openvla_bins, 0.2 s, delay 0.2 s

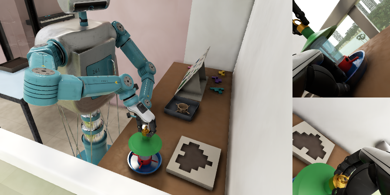R -4 140 810, -3 84 55, 82 34 -47, 21, tips 10 29 123, 25 65 125, 6 66 125. L -13 245 969, 3 100 6, -11 -6 99, 0, tips 14 -41 124, 20 -55 125, 4 -56 125. Base. Camera 757, 3 -84 -55

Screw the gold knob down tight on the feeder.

128 128 128 127 159 148 17 128 127 129 128 129 128 128 128 128 128 128 128 128 128 128 1 128 128 128 128 128 128 128 128 128 128 128 128
